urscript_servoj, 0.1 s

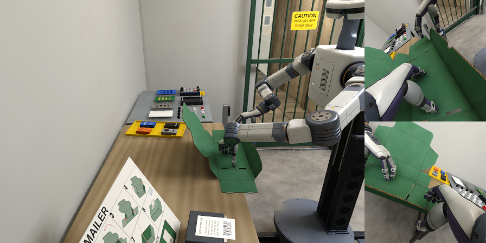R joints 41 39 -79 127 -4 -81 96, 465 -62 896, 27 23 -93, 96 -13 25, 65, tips 15 7 125, 21 87 125, 4 87 125, -13 87 122, -27 88 109. L joints 70 39 -89 72 118 -57 -69, 571 155 866, -6 -3 -100, -5 100 -3, 93, tips 15 8 124, 21 -98 127, 4 -102 125, -13 -102 122, -28 -101 104. Torso joints 743. Base. Camera 787 1167 1528, 1 -91 -42, -100 0 -3
servoj([0.7158, 0.6741, -1.3826, 2.2105, -0.0780, -1.4118, 1.6734]) # right
rq_move(83) # right
set_thumb([0.015, 0.007, 0.125]) # right
set_index([0.021, 0.087, 0.125]) # right
set_middle([0.004, 0.087, 0.125]) # right
set_ring([-0.013, 0.087, 0.122]) # right
set_little([-0.027, 0.088, 0.109]) # right
servoj([1.2210, 0.6827, -1.5588, 1.2560, 2.0527, -1.0010, -1.1988]) # left
rq_move(9) # left
set_thumb([0.015, 0.008, 0.124]) # left
set_index([0.021, -0.098, 0.127]) # left
set_middle([0.004, -0.102, 0.125]) # left
set_ring([-0.013, -0.102, 0.122]) # left
set_little([-0.028, -0.101, 0.104]) # left
set_torso([0.743])
set_base([0.000, 0.000, 0.0000])

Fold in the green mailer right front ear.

servoj([0.7177, 0.6701, -1.3816, 2.2057, -0.0758, -1.4118, 1.6717]) # right
set_ring([-0.013, 0.088, 0.122]) # right
servoj([1.2168, 0.6759, -1.5667, 1.2429, 2.0482, -1.0084, -1.2004]) # left
rq_move(15) # left
set_thumb([0.014, 0.007, 0.125]) # left
set_index([0.021, -0.101, 0.126]) # left
set_middle([0.005, -0.098, 0.126]) # left
set_base([0.000, 0.000, 0.0001])
